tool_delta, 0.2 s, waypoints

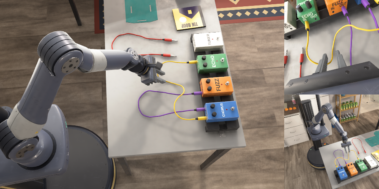R 62 1113 541, 61 79 4, 4 2 -100, 28. Base. Camera 1162, -2 92 38, 100 2 0

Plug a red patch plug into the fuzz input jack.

R518468467496508504500 B500500500
